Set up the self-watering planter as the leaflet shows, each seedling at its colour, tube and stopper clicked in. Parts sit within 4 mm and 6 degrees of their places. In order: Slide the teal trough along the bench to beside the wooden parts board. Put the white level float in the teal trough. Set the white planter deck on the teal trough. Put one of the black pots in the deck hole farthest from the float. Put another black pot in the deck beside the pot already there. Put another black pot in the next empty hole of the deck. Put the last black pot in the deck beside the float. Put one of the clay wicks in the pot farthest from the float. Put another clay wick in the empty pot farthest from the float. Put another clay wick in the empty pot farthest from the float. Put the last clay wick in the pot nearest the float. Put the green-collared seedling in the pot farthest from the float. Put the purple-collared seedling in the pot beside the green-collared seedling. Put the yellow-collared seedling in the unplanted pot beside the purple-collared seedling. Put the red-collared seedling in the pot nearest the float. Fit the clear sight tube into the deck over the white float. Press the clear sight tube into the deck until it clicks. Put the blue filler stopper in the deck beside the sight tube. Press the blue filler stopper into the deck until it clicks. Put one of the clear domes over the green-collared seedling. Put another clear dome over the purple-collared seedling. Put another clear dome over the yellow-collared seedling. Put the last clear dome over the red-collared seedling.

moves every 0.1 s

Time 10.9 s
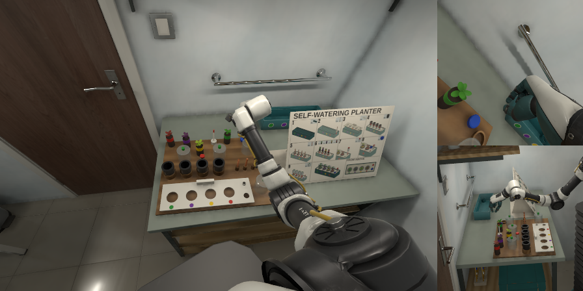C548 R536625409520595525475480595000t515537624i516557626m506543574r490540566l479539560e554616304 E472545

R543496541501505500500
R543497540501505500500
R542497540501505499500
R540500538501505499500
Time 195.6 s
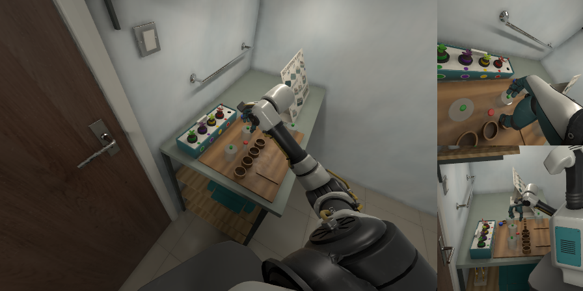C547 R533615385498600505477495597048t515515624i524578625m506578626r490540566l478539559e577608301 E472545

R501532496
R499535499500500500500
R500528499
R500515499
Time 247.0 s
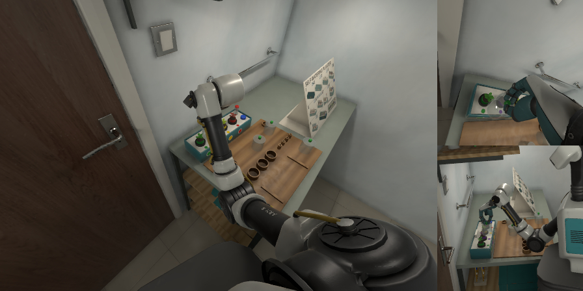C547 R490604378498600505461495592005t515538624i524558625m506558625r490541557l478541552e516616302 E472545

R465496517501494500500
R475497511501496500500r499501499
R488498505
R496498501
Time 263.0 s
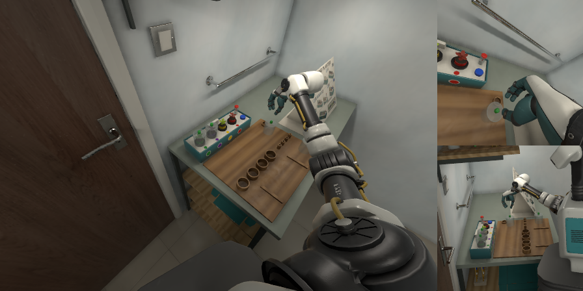C548 R567619417499600505468495595023t515528624i524566625m506566625r490540565l479539559e577592315 E472545

R507520500501500500500
R501512498
R499504498
hold
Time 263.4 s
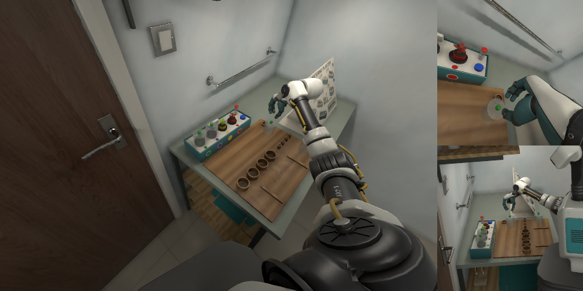C548 R568624417499600506468494595023t515528624i524566625m506566625r490540565l479539559e577594314 E472545

hold
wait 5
R499497499
hold
hold
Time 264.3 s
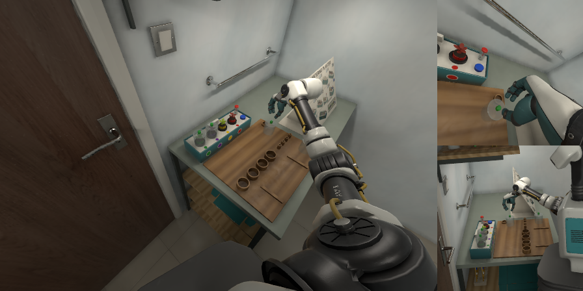C548 R568624418499600505468494595023t515528624i524566625m506566625r490540565l479539559e577594314 E472545

hold
R499504498
R499511498
R499519498
R500520499500500501500
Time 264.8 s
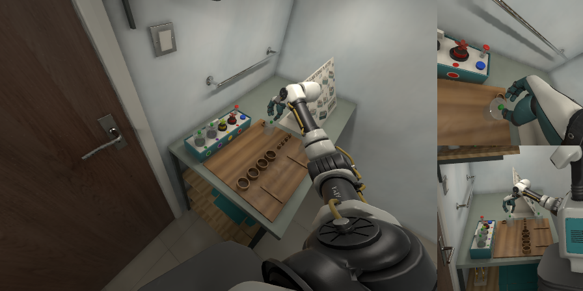C548 R568628417499600505468495595023t515528624i524566625m506566625r490540565l479539559e576595313 E472545

R500518498
R500513498500500500500
R499507498
hold
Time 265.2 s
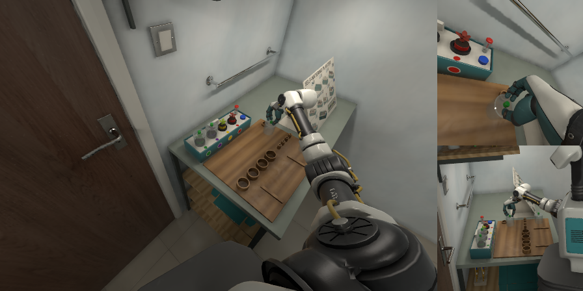C548 R568634417498600505468495595023t515528624i524566625m506566625r490540565l479539559e575597313 E472545

hold
hold
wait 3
Rt500504500i500496500m501495500
R500499498
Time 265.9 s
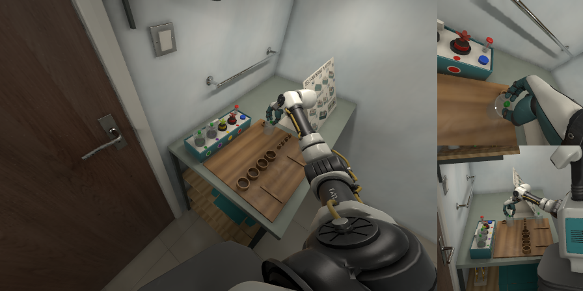C548 R568634417498600505468495595021t515529624i524565625m506565625r490540565l479539559e575597313 E472545

Ri500496500m500495500
Rt500504500i500496500m500495500
Ri500496500m500495500
Rt500503500i500496500m500500499
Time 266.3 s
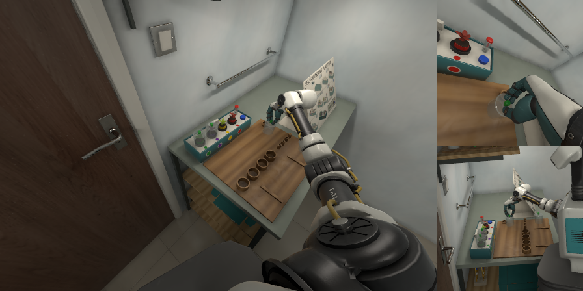C548 R568635417498600505468495595011t515534624i524560625m507559626r490540565l479539559e575597313 E472545

Rt500504500i500495500
R499497499i500499500m500502500
R499489499t500499500
R500477499t500504498i499496498m500497499
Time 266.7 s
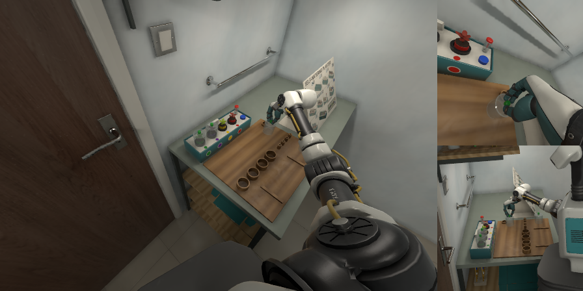C548 R568634417498600505468495595009t515535624i524559626m507561625r490540565l479539559e575597313 E472545

R500460498t501510497i498494498m499494498r500500497l500500498
R499448498t501507498i499496499m500496499
R494444497t501508498i499496499m500497499l501500497
R487447496r500500497l501501497
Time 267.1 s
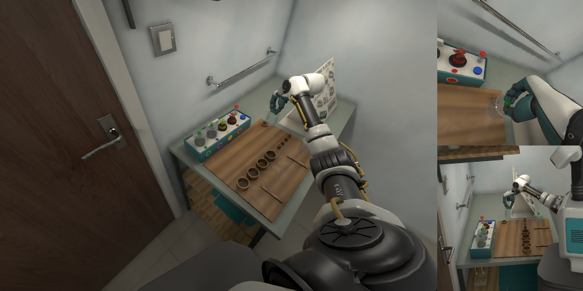C548 R567617417498600505468494595007t515536624i524557625m506559625r491540563l479539557e577592315 E472545

R472460494t501509497i499495498m500496498
R458473493r500500497l500500498
R447486491i499494498m500495498r499500497l500500498
R441492490t501510497l500500498
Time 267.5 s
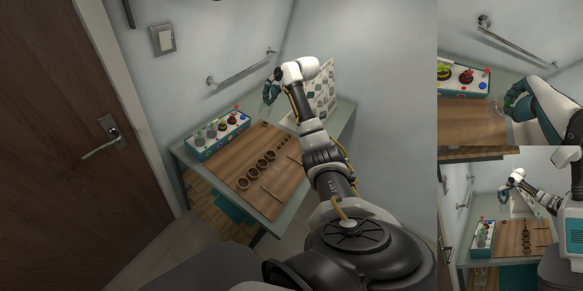C548 R553605415498600505468494595006t515537624i524557625m507559625r490540559l479539554e570593318 E472545

R439495489t501511496r500501498l500501498
R439496489t501513496i499493498m499494498r500501498l500501498
R440496490
R441496490r500501499l500501499
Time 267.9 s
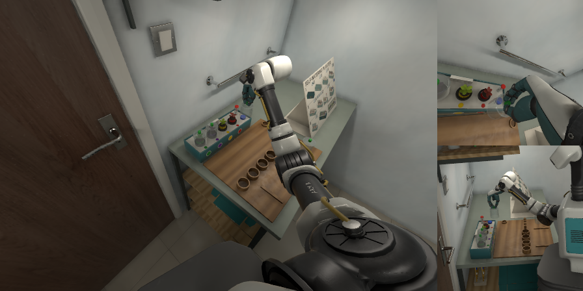C548 R530604411498600505468494595005t515537624i524556625m506559625r490541557l479541552e553600320 E472545

R443496490i498494498
R447496490
R458496492t502512496m500493497r499502499
R471497494
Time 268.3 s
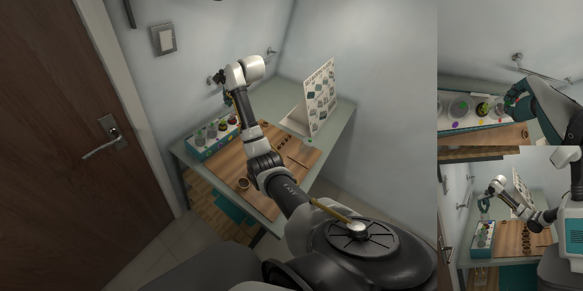C548 R510603408498600505468495595005t515537624i524556625m506559625r490542556l478541551e534602320 E472545

R485498497
hold
hold
hold
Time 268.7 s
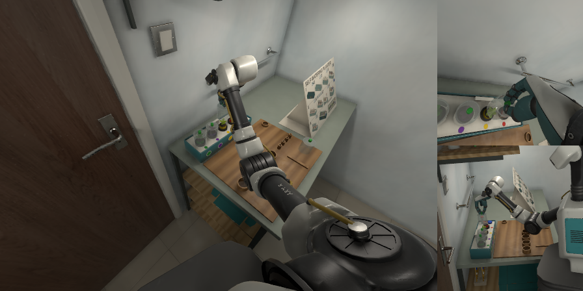C548 R506603407498600505468495595005t515537624i524556625m506558625r490543556l478541551e530602319 E472545

hold
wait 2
R499501497
R499505497499500499500
R499509497
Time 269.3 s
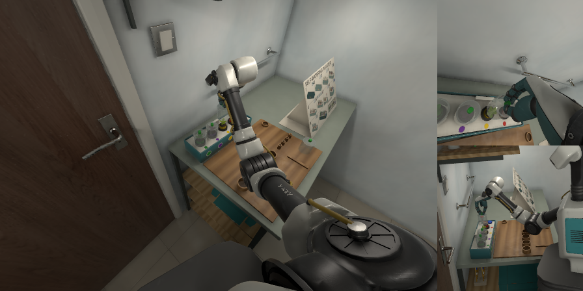C548 R506605407499600505468495595005t515537624i524556625m506558625r490543556l478541551e530603319 E472545

R500512498
R500514499
R500516499
R499520499
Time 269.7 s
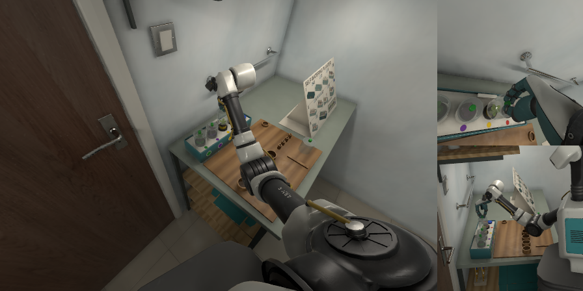C548 R506610407499600504468496595005t515537624i524556625m506558625r490543556l478541551e531605317 E472545

R499524498
R499524498
R500519498
R500510499
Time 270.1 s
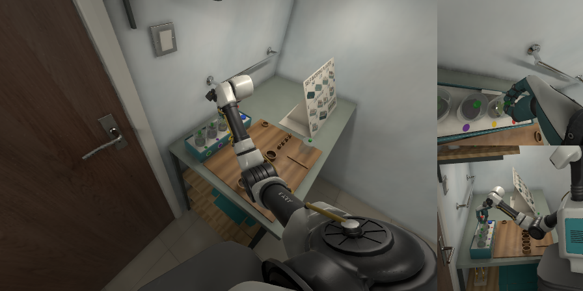C548 R506620407499600504468496595005t515537624i524556625m506558625r490543556l478541551e532609314 E472545

R500503499
hold
hold
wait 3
Rt500506498i499497499m500497499
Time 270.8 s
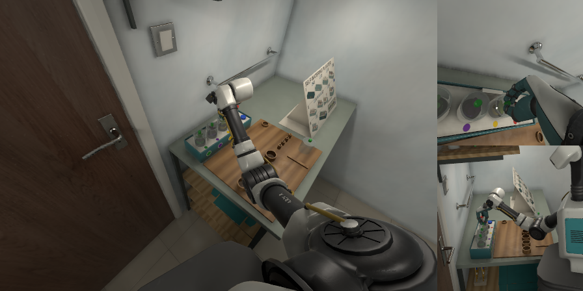C548 R506621407499600504468496595005t515537624i524556625m506558625r490543556l478541551e532610314 E472545

Rt500501500i500499500m500499500
R499499498t500498500i500502500m500502500
R499498498t500496500i500504500m500504500
R500490499t500492500i500509500m500508500r500499502l500499502
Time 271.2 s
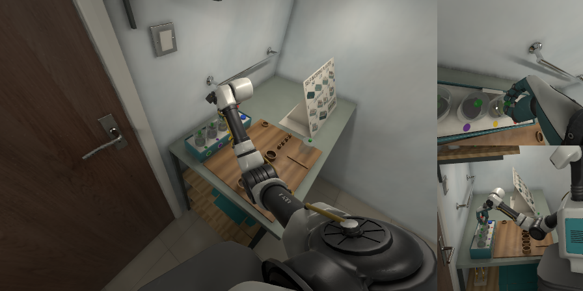C548 R506621407499600504468496595009t515535624i524558625m506561625r490543556l478541551e532610314 E472545

R502481499t500491500i500510500m500508500r501497503l500499504
R510477501t500494500i500506500m500503500r500499505l500499503
R520481501t500498500i500501500r500499503l501499505
R535489504501501500500r500501505l501499504
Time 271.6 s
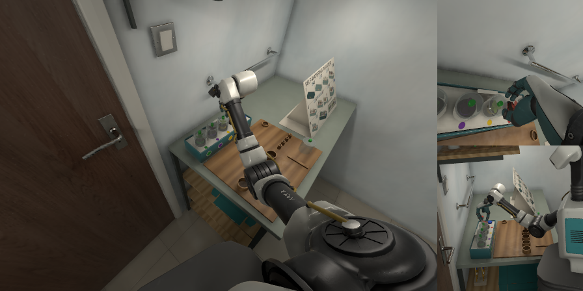C548 R510615408499600504468496595025t515527624i524567626m506566625r490541560l478540555e535607316 E472545

R546495505501502501500r500499505l501499504
R553498506500502501500
R556498507500502500500r500500502
R553498506500502500500r500500501
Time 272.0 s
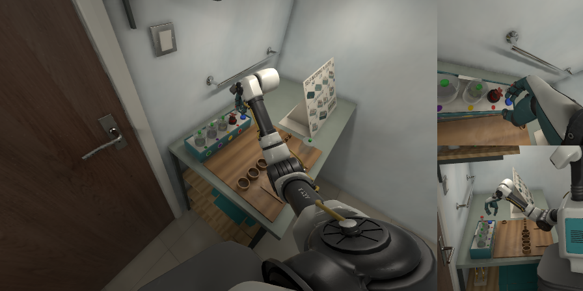C548 R529614411499600505471495595024t515527624i524566626m506566625r490540565l479539559e552604317 E472545

R549498505
R538497504501501500500
R527498503
R513498501
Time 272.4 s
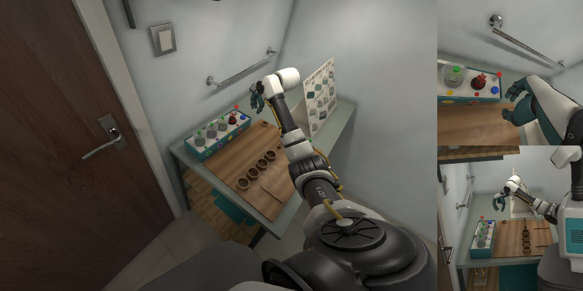C548 R545614413499600505472495596024t515527624i524566626m506566625r490540566l479539559e565600316 E472545

hold
hold
hold
B500500496
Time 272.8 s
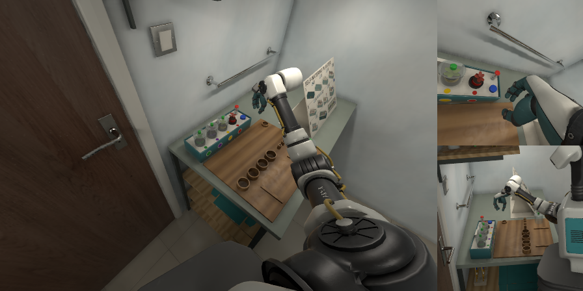C548 R546614413499600505472495596024t515527624i524566626m506566625r490540566l479539559e566599316 E472545

B500500484
B500500466
B500500449
B499500437
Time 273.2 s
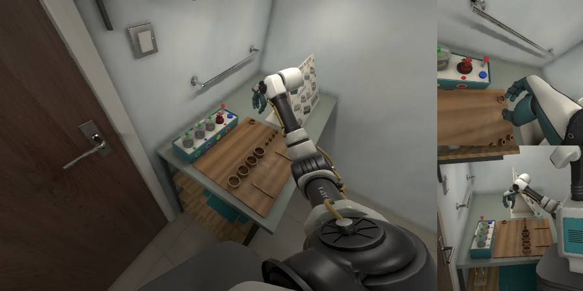C548 R546614413499600505472495596024t515527624i524566626m506566625r490540566l479539559e565599317 E472545

B499500432
B499500431
B500500436
B500500447
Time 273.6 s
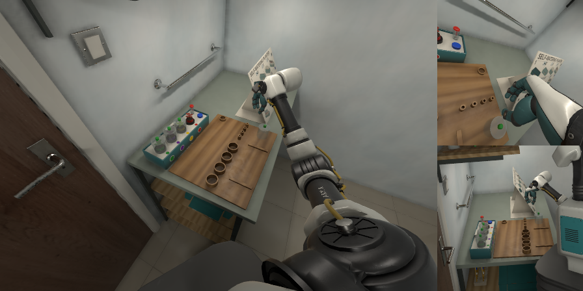C547 R546614413499600505472494596024t515527624i524566626m506566625r490540566l479539559e564600317 E472545

B500501462
B499501480
hold
hold
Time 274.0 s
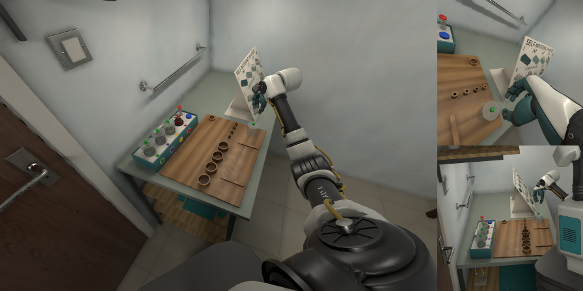C548 R546614413499600505472494596024t515527624i524566626m506566625r490540566l479539559e566600316 E472545

hold
hold
hold
hold
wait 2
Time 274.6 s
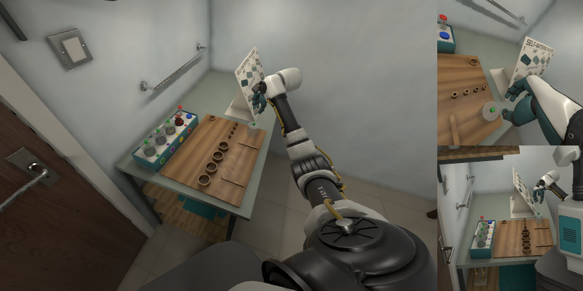C548 R546614413499600505472495596024t515527624i524566626m506566625r490540566l479539559e566600316 E472545

hold
R499505499
R499514499
R498526498
R499533498
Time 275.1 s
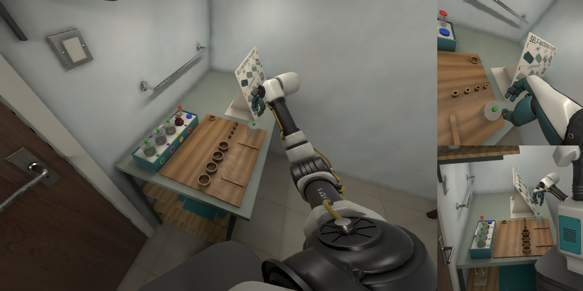C548 R546619413499600505472495596024t515527624i524566626m506566625r490540566l479539559e566601314 E472545

R499534498
R499530499
R499523499
R499516499
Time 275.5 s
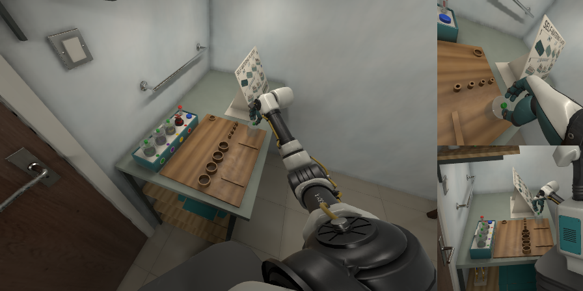C548 R545632413499600505472495596024t515527624i524566626m506566625r490540566l479539559e565606311 E472545

R500508498
hold
hold
hold
hold
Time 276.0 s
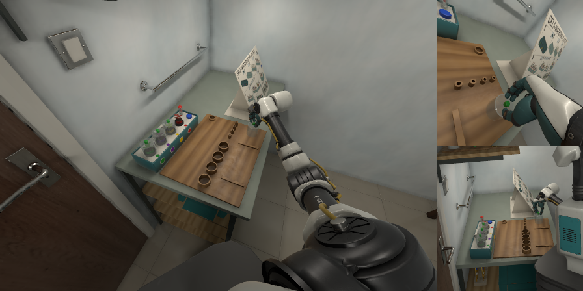C548 R546634413499600505472495596023t515528624i524566626m506566625r490540566l479539559e565606310 E472545

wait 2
R499499499t500504500i500494500m500495500
hold
Rt500504500i500494500m500495500
Rt500504500i500494500m500495500
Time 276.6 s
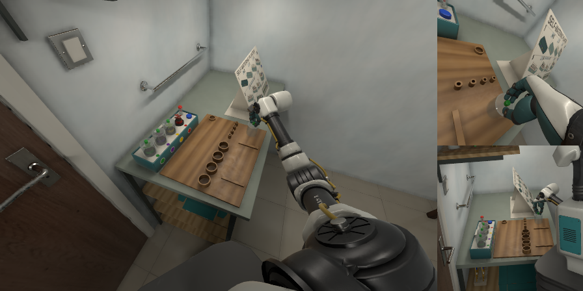C548 R546635413499600505472495596014t515531624i524560626m506561625r490540566l479539559e565606311 E472545

Ri500499500m500495500
Rt500504500m500495500
Rt500504500m500500499
R500498499t500504500
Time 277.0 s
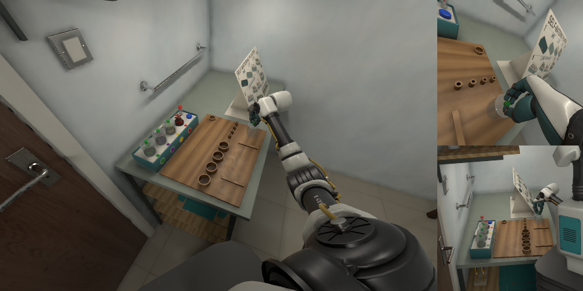C548 R546635413499600505472495596009t515535624i524560626m506558626r490540566l479539559e565606311 E472545

R500490499t500503499i499496499m500496498
R500478499t501507497i499493498m500492497r500500498l500501498
R499461499i499493498r500500497l501500497
R498450498t500509497m499495498l501500497
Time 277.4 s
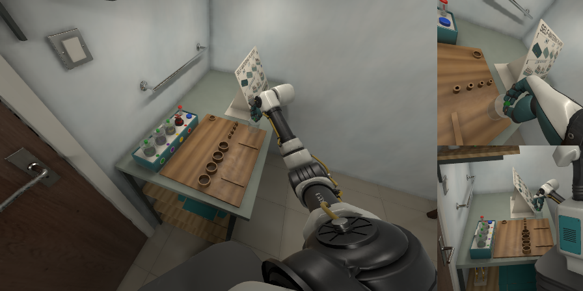C548 R546625413499600505472494596007t516535624i524557625m507556624r490540563l479539557e565604312 E472545

R495445499i499496499m499496499r500500497l501500497
R489448499r500500497
R476459500l500500498
R461472499r500500497l500500498
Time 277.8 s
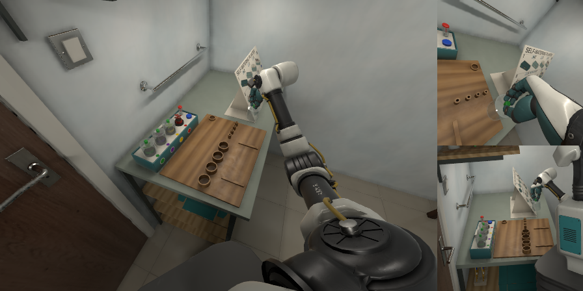C548 R539608414499600505472494596006t515535624i523557625m506556625r490540560l479539554e561599318 E472545

R449485500
R443492500r500501497l500501498
R441496500
R440496500
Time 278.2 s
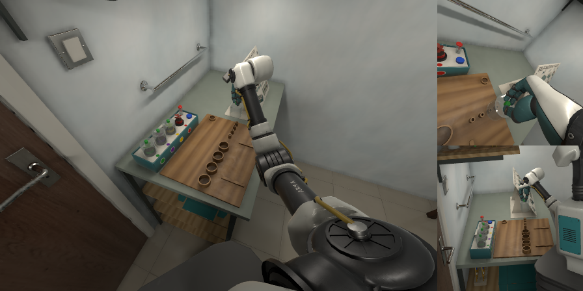C548 R518605414499600505472495596006t515535624i523557625m506556625r490541557l479540552e541600321 E472545

R441496500r499501499l500501499
R441496500
R441497500
R441497500r500501499l500501499
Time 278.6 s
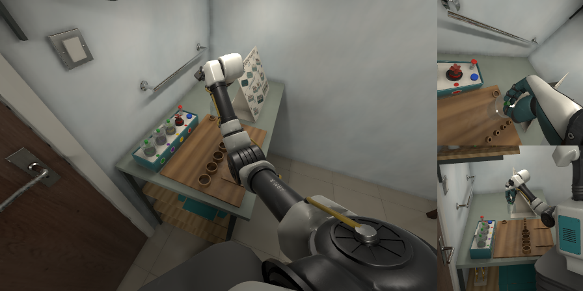C548 R495605414499600505472495596006t515535624i523557626m506556625r490542557l478541551e521597321 E472545

R441496500
R442496500
R442496500
R442497500
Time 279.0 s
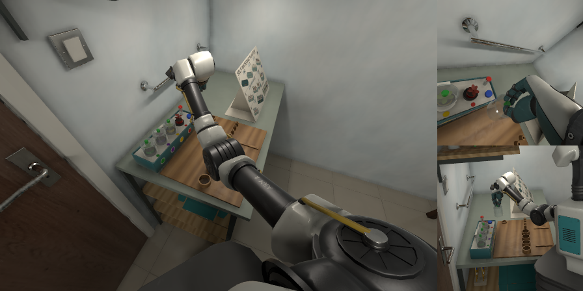C548 R475604415499600505472495596006t515535624i523557626m506556625r490542556l478542551e504589320 E472545

R444496500
R448496500500500501500
R460497500t499510497i499495498m500495498r500501500
R472497499t500512496
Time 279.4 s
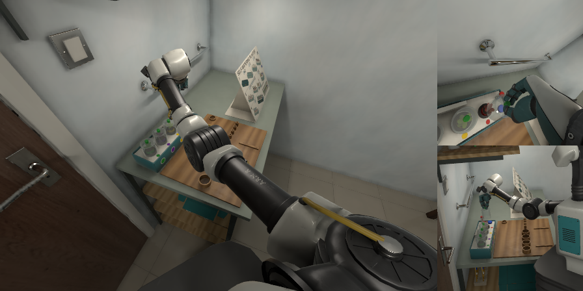C548 R454603415498600504472495596006t515535624i523557625m506556625r490543556l478542551e494577319 E472545

R486498499t500513496i499494498m500494498
Rt500509498i500496499m500496499
Rt500508497m500496498
hold
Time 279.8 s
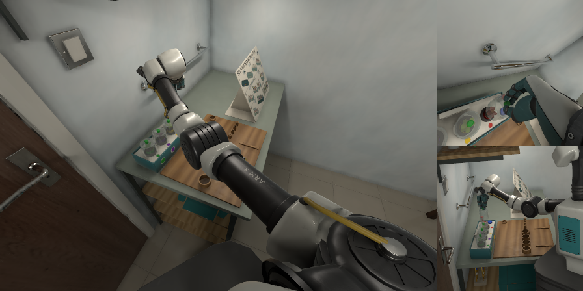C548 R452603415498600505472495596006t515536624i524557626m506556626r490543556l478542551e492574319 E472545

hold
hold
hold
R500498498
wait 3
R501501498501500500500
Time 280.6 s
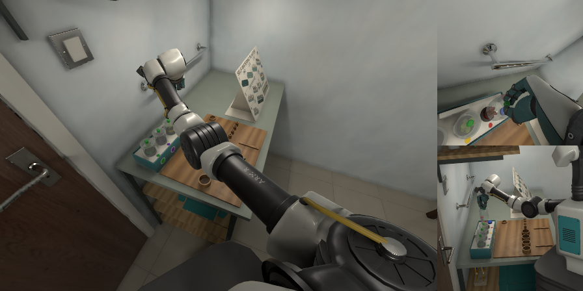C548 R452603415498600505472495596006t515535624i524556625m506556625r490543556l478542551e492575319 E472545

R502505497
R502510497
R501511498
R500514498
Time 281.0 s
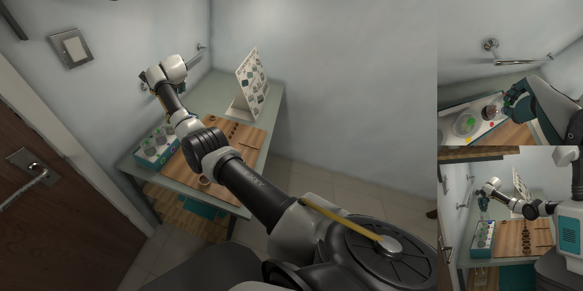C548 R452608415498600505472494596006t515535624i524556625m506556625r490543556l478542551e493578318 E472545

R500516498
R500520498
R500523499
R500523499
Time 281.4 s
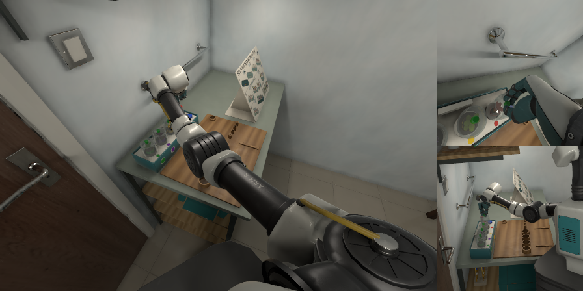C548 R452617415498600505472494596006t515535624i524556625m506556625r490543556l478542551e493581317 E472545

R500519498
R500511498
hold
hold
hold
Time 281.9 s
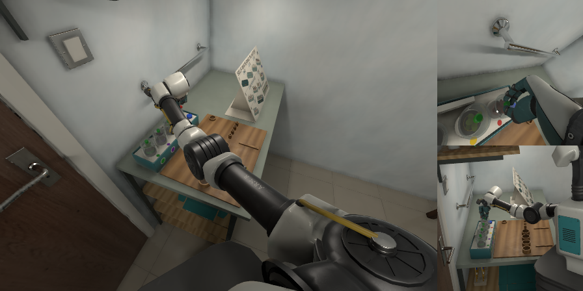C548 R452621415498600506472494596006t515535624i524556625m506556625r490543556l478542551e494583317 E472545

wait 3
Rt500504499i499498499m500498499
R500499498t500501500i500499500m500499500
Rt500498500i500502500m500502500
R500498498t500496500i500504500m500504500
R500490498t500489500i500513500m500513500r500499502l500499501
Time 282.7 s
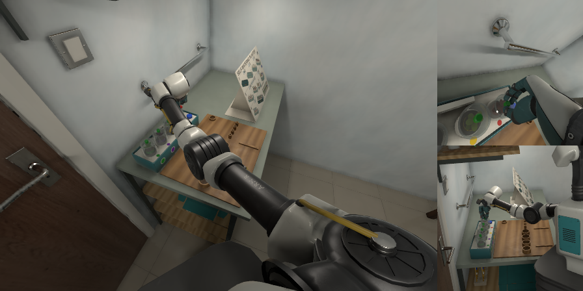C548 R452621415498600505472494596012t515533624i524559625m506559625r490543556l478542551e494583317 E472545

R500480497t500474500i500525499m500525499r500500504l501497503
R501471490i500524500m500524500r500499504l500499504
R504469480t500486500i499515500m500515500r500498507l500499503
R507473467r500498505l501499506
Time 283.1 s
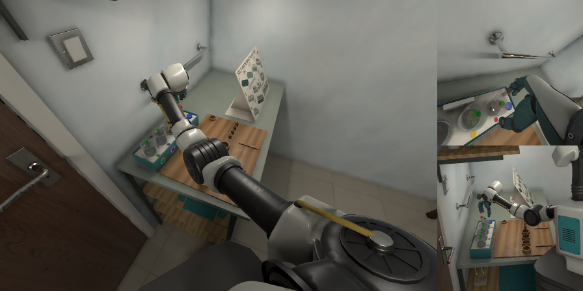C548 R454611411498600506472494596060t515509624i524584625m506584625r490541562l478540555e493585315 E472545

R509477458500500500500r500499504
R511480453r500500502
R511480454
R509483462r500500501
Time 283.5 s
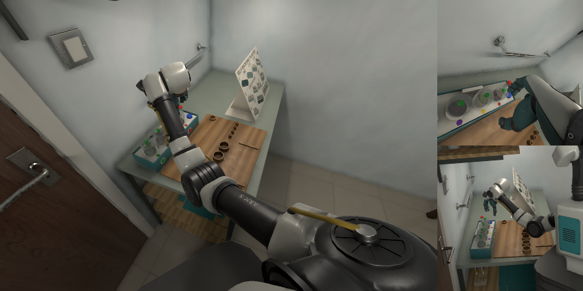C548 R457604396497600506473493596061t515509624i523585626m506584625r490540565l479539559e492597306 E472545

R506488472
R503493484
hold
R500497498
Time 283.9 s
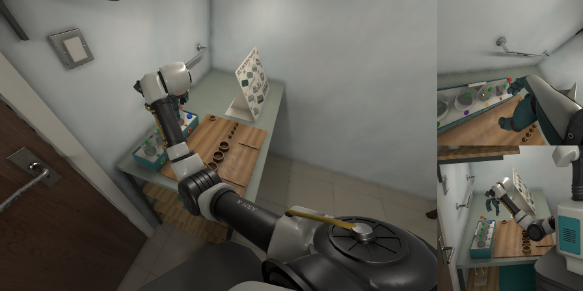C547 R459601389498600506472494596061t515509624i523585626m506584625r490540566l479539559e490600302 E472545

hold
hold
hold
hold
